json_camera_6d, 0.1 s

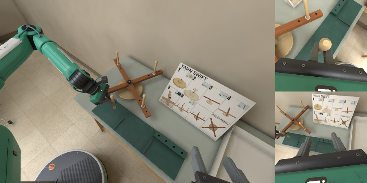R 152 139 260, 21 -23 95, 95 27 -15, 56. L -127 61 681, 62 56 56, -20 80 -57, 14. Base. Camera 779, 4 -58 -82
{"right": {"position": [0.152, 0.139, 0.260], "rotation": [0.218, -0.937, -0.271, 0.952, 0.265, -0.150], "gripper": 0.056}, "left": {"position": [-0.127, 0.061, 0.681], "rotation": [0.762, -0.236, -0.604, -0.204, 0.797, -0.568], "gripper": 0.014}, "base": [0.000, 0.000, 0.000]}

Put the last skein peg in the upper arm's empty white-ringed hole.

{"right": {"position": [0.152, 0.139, 0.259], "rotation": [0.219, -0.938, -0.270, 0.952, 0.266, -0.151], "gripper": 0.056}, "left": {"position": [-0.175, 0.041, 0.694], "rotation": [0.762, -0.224, -0.607, -0.221, 0.792, -0.569], "gripper": 0.000}, "base": [0.000, 0.000, 0.000]}
